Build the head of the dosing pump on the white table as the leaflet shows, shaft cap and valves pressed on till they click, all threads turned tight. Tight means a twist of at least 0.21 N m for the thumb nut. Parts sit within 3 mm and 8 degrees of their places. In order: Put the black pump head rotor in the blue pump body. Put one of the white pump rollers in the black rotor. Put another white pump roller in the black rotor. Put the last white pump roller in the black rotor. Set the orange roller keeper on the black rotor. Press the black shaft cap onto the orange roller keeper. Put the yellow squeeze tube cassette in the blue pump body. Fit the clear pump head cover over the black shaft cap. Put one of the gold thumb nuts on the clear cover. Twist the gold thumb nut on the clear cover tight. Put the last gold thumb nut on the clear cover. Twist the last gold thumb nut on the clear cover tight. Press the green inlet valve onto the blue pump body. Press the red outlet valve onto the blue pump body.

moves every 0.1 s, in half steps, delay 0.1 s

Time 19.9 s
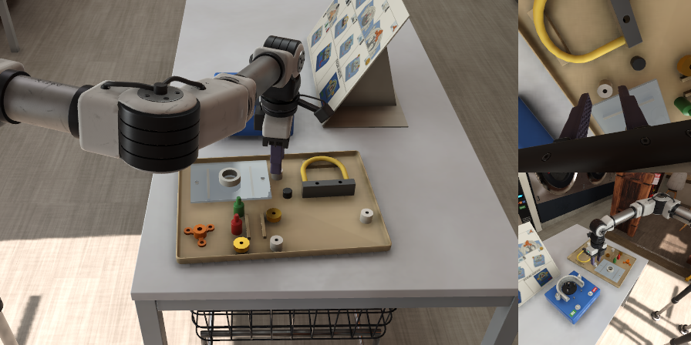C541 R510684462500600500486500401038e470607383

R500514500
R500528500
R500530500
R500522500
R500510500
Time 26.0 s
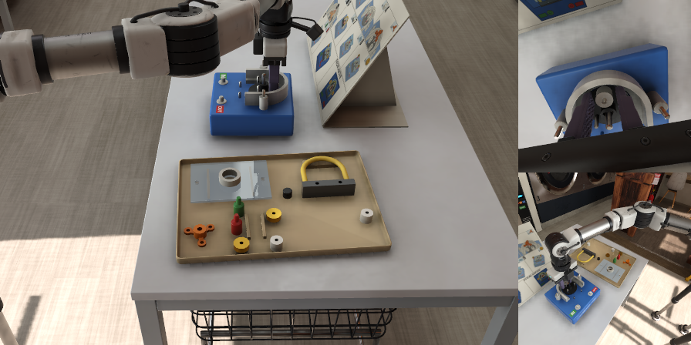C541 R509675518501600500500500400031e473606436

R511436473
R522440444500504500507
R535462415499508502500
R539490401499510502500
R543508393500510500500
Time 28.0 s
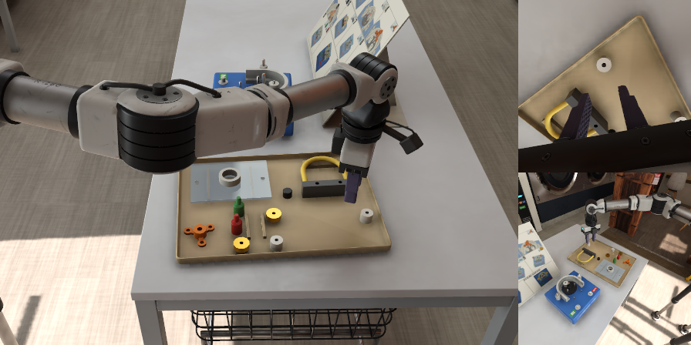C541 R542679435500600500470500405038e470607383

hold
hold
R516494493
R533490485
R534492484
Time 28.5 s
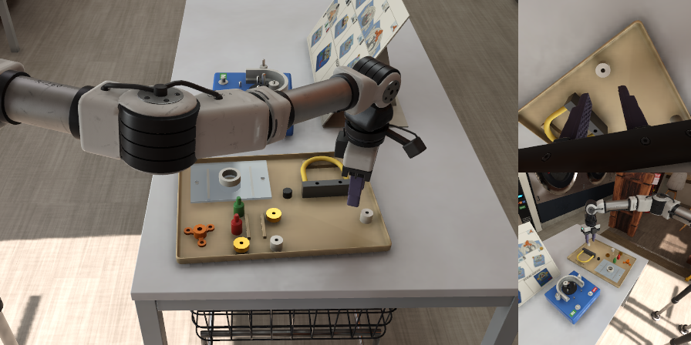C541 R545679434500600500470500405038e471607383

R524496489
R515498494
R507500498
hold
hold
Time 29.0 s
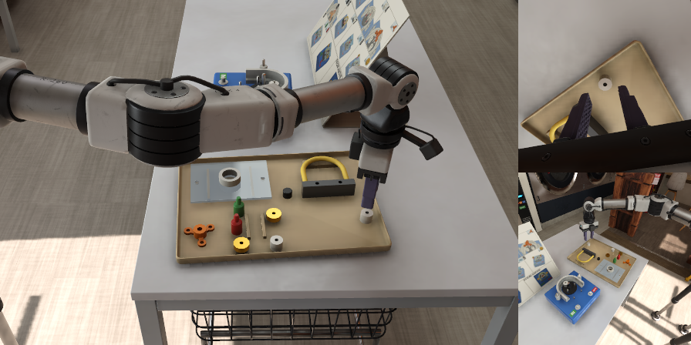C541 R549678432500600500470500405038e472608387

hold
R500516500
R500532500
R499542502
R500536500
R500530500
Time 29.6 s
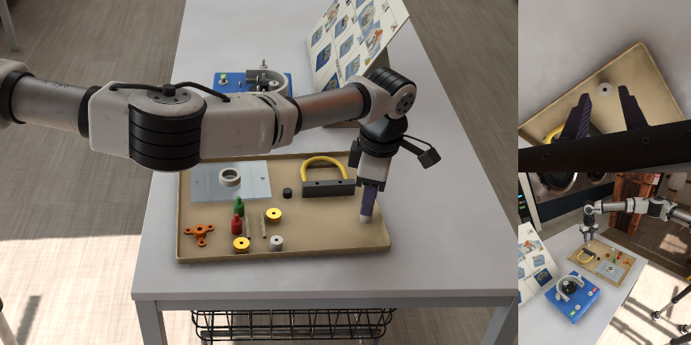C541 R549683432500600500470500405038e472610388

R500520500
R500510500
hold
hold
R500500500500500500463
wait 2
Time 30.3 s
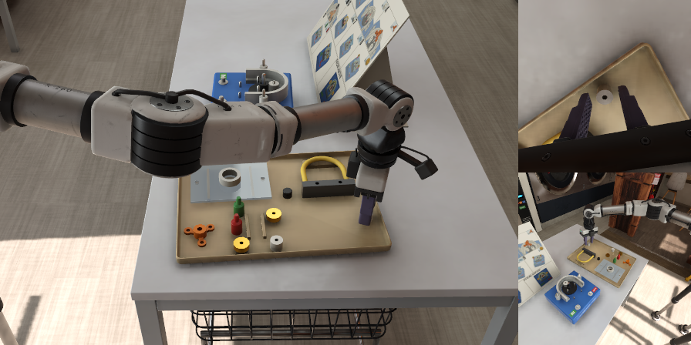C541 R549688432500600500470500405038e472613388

hold
hold
hold
hold
hold
R500478500
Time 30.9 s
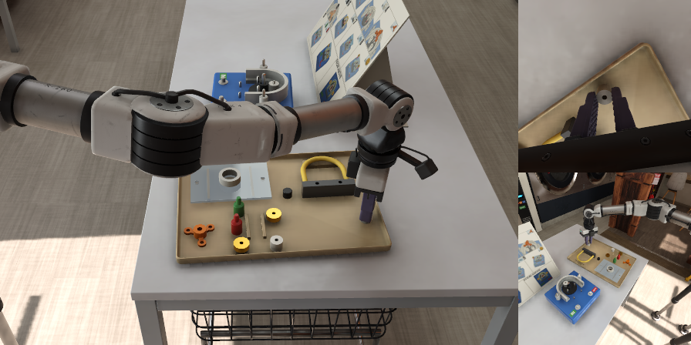C541 R549688432500600500470500405020e472613388

R499450502
R497418507500504500500
R492400517499508502500
R480398538499514502500
R468412562500520500500
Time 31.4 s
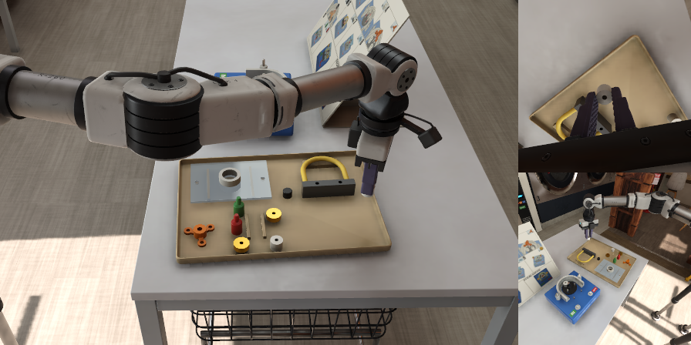C541 R548670434500600500466500406020e472605387

R456438583500524500500
R450460593500524500500
R446482603499522502500
R444490604500522500500
R444496604500524500500
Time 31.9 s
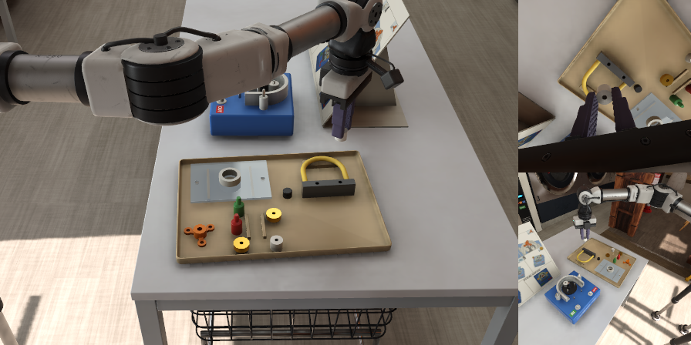C541 R536658457500600499448500415020e473596392

R444496604500524500500
R443498606500522500500
R444498604500522500500
R446496603502524501500
R444496604500524500500
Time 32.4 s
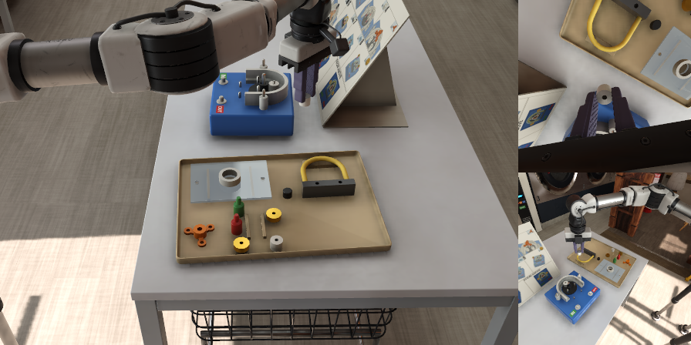C541 R521658484500600499431500428020e475594405

R444498604500522500500
R444498604500522500500
R444498604500524500500
R446500603501524498500
R453516590501522498500
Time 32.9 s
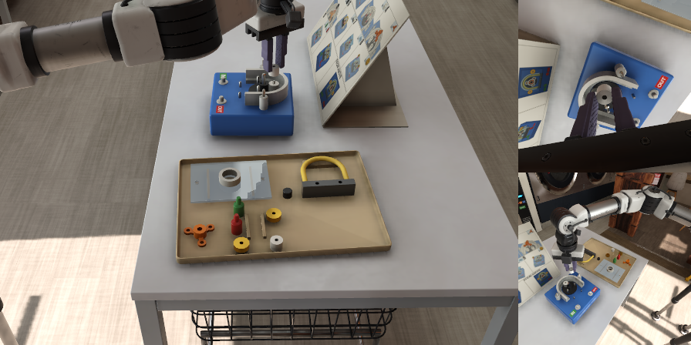C541 R506657511500600499417500444020e474593426

R463534571500522500500
R479540539500518500500
R492536514501512498500
R500522500
hold
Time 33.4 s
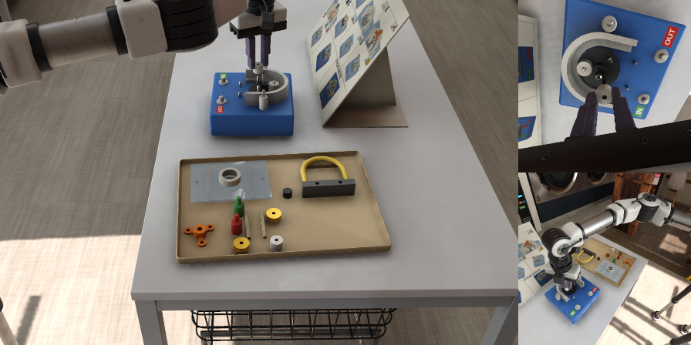C541 R500665524501600500410501457020e472597438

hold
hold
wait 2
R500506500
R500514500
R500520500
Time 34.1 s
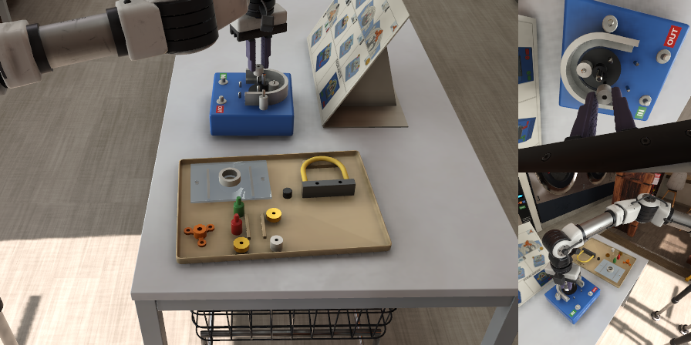C541 R500666524501600500410501457020e472598438

R500520500500502500500
R498524499
R498528499
R500524500
R502514501
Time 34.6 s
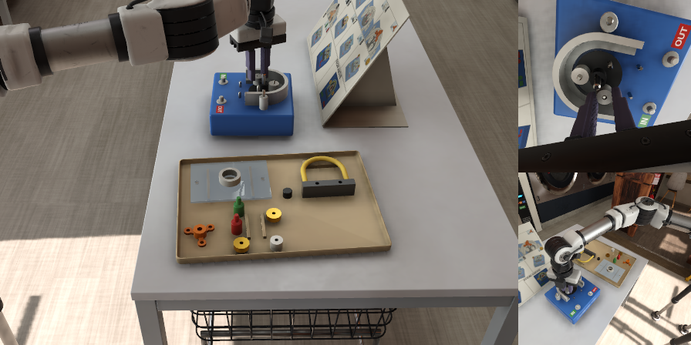C541 R500672524501600500409501458020e473601438

R500506500
hold
hold
R500502500499500502510
hold
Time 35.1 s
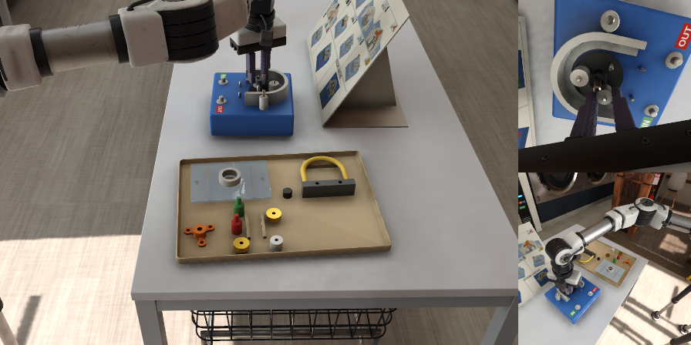C541 R500673524501600500409501458020e473601438

hold
hold
hold
hold
R500480500
R501458496
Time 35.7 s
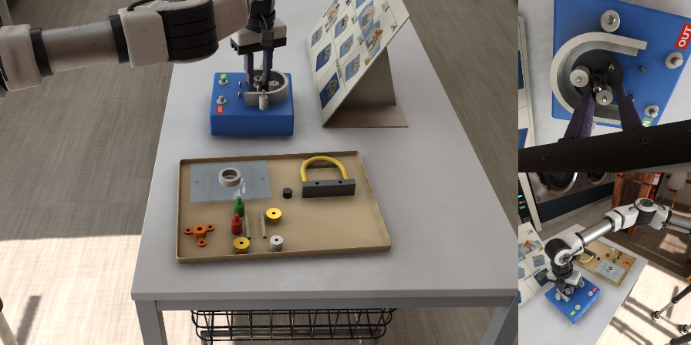C541 R500673524501600499409500458030e472602439

R503442471
R504444441500502500507
R506464413500506500500
R508486398502508501500e512486396
R508504391502508501500e507496390
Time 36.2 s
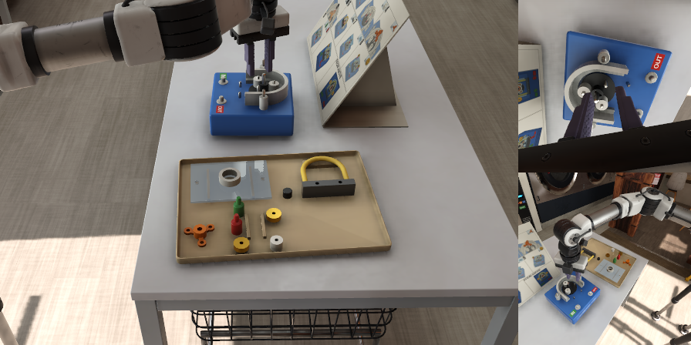C541 R501662510501600500408501461030e474594427

R510510389500508500500e500498395
R508512391499510502500e494498400
R508512391499510502500
R507514390499508502500
R507514390500508500500
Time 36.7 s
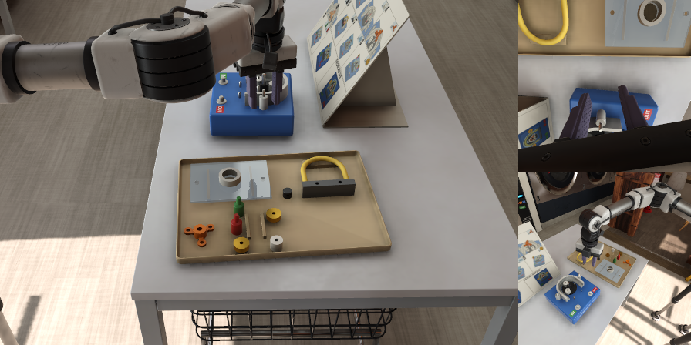C541 R503664482501600500405501468037e474593400

R508512391500508500500
R508512391500508500500
R505514391499510502500
R505514391499510502500
R508512391499508502500
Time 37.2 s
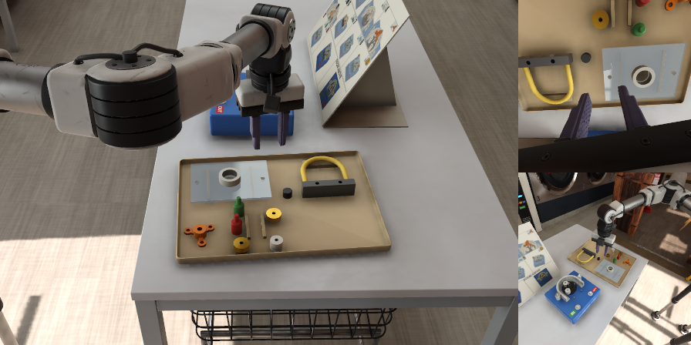C541 R505668453501600500403501476037e466593376

R508512391500508500500
R508518391500508500500
R509522394500510500500
R507532405502510501500
R505538424500508500500
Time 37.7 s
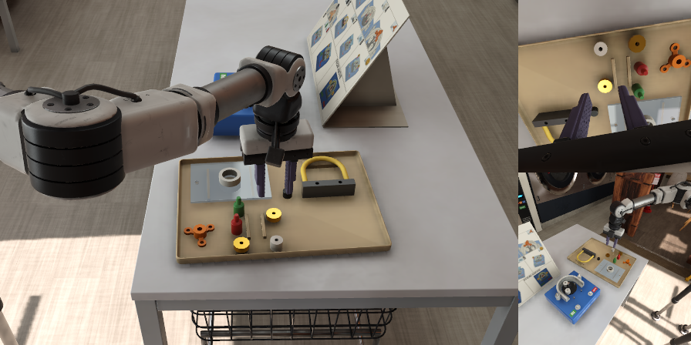C541 R507672425501600500401501483037e455594357

R503538451499506502500
R502530476499504502500
R501518493
hold
hold
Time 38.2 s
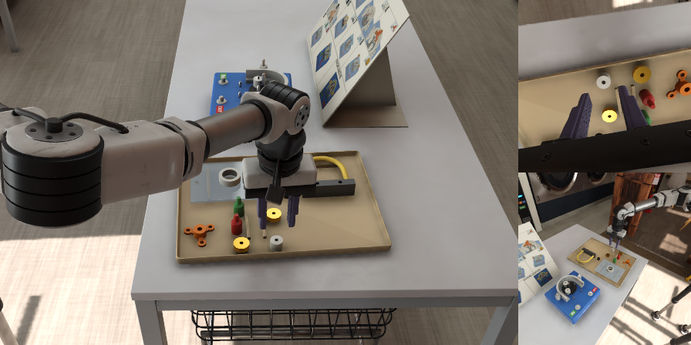C541 R508680416500600500401500487037e450597351

hold
R500516500
R499532502
R499542502
R500538500
R500530500
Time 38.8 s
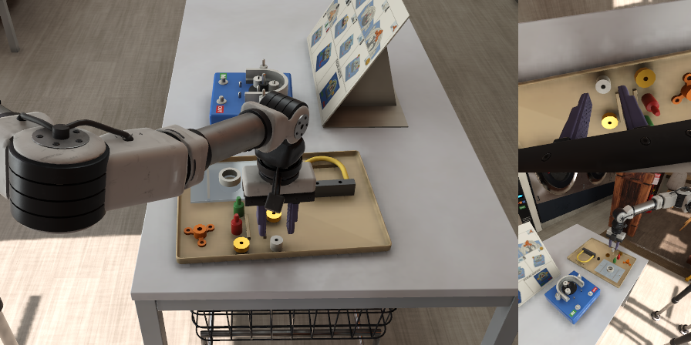C541 R508685416500600500401500487037e451600352

R500518500
R500510500
hold
hold
R499500502500502500463
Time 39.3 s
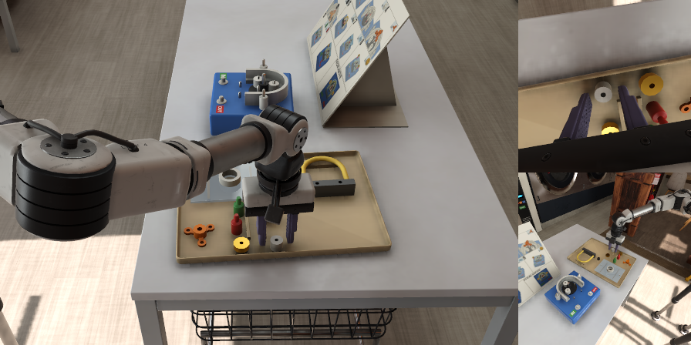C541 R508690416500600500401500487037e451603352

hold
R500500500
hold
hold
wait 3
R500478500
